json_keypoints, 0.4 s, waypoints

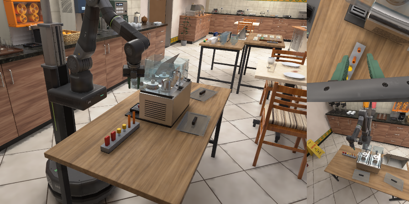R 500 -80 265, -12 22 -97, 88 47 0, 36. Base. Camera 1081 -1108 714, -37 83 -42, 91 42 4
{"arm": {"points": [514.4, -105.7, 381.5, 475.0, -92.8, 265.4, 524.9, -66.4, 265.2]}, "base": [0.0, 0.0, 0.000]}

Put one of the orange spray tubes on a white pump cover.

{"arm": {"points": [514.8, -104.9, 274.1, 475.7, -92.7, 157.8, 525.5, -66.2, 157.5]}, "base": [0.0, -0.3, 0.000]}
